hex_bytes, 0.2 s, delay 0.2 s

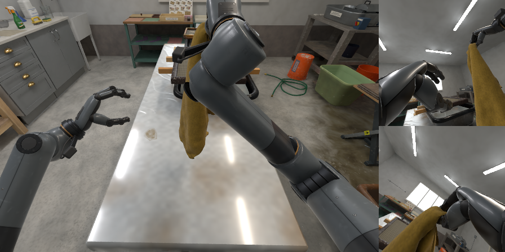R 58 103 485, 3 52 85, 2 -85 52, 0, tips 15 35 124, 24 51 125, 6 51 126, -13 48 121. L -201 317 438, 79 35 50, -3 84 -54, 57, tips 17 -10 124, 27 -83 124, 6 -83 125, -16 -84 121. Base. Head 0 42. Camera 1423, 0 67 74, 100 0 0

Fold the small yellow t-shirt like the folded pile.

84884480B7F8793842FFF8008008008008008008008008008008008007B98807F18B37E671968F800800800800800800800800800800800800800800800800800
